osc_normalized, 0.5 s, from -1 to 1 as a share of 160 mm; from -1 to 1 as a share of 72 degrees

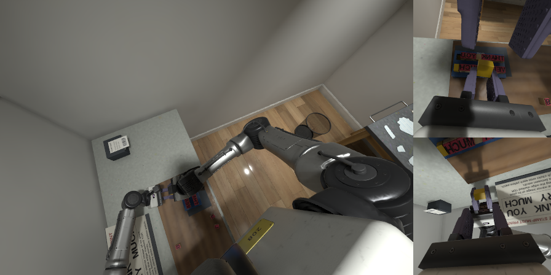R 322 66 217, 24 52 -82, -91 42 0, 40. L 338 96 146, -35 -74 -57, -91 42 0, 23. Base. Head -40 69. Camera 203 -36 965, 28 -23 -93, -64 -77 0

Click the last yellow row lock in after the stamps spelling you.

[0.043, 0.071, -0.112, -0.005, 0.004, 0.001, 0.15, 0.000, 0.000, 0.000, 0.000, 0.000, 0.000, 0.99, 0.000, 0.000, 0.000, 0.000, 0.000]
